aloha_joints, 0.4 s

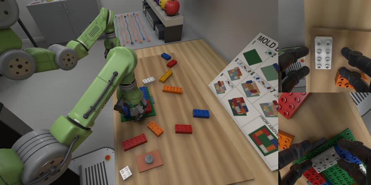R joints -32 -29 74 68 120 148 15, 385 -4 875, 0 0 -100, -73 68 0, 41, tips 18 -28 146, 18 29 146, -18 29 146, -18 -29 146. L joints 36 -15 69 55 127 139 -98, 415 443 859, -1 0 -100, 99 -15 0, 49, tips 19 33 147, 18 -33 147, -18 -33 147, -18 33 147. Torso joints 697. Base. Camera 329 -362 1356, 17 67 -72, 94 -34 -9
[0.633, -0.259, 1.197, 0.951, 2.209, 2.431, -1.718, 0.39, 0.019, 0.033, 0.147, 0.018, -0.033, 0.147, -0.018, -0.033, 0.147, -0.018, 0.033, 0.147, -0.563, -0.500, 1.285, 1.183, 2.097, 2.582, 0.264, 0.32, 0.018, -0.028, 0.146, 0.018, 0.029, 0.146, -0.018, 0.029, 0.146, -0.018, -0.029, 0.146, 0.697, 0.000, 0.000, 0.000]

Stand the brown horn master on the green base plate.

[0.633, -0.245, 1.157, 0.984, 2.201, 2.441, -1.726, 0.39, 0.019, 0.033, 0.146, 0.018, -0.033, 0.147, -0.018, -0.033, 0.147, -0.018, 0.033, 0.147, -0.227, -0.691, 1.357, 1.315, 2.063, 2.616, 0.475, 0.32, 0.018, -0.028, 0.146, 0.018, 0.029, 0.146, -0.018, 0.029, 0.146, -0.018, -0.029, 0.146, 0.699, 0.000, 0.000, 0.000]
